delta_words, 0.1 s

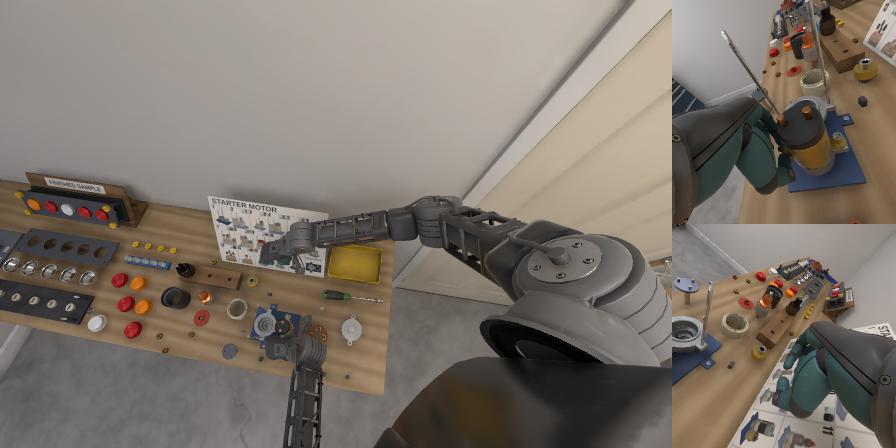R -198 854 258, 0 100 -1, -100 0 3, 5, tips 18 32 106, 18 62 108, 6 43 74, -10 40 66. L -181 961 24, -2 99 15, 99 0 10, 5, tips 17 -33 106, 19 -62 108, 6 -43 74, -10 -40 66. Base. Camera 1027, 0 90 43, 100 0 0

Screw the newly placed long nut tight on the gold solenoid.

R open 1t500500500i500500500m500500500r500500500 L right 0 close 5t501496500i500505500m500500501r500500501 B500500500
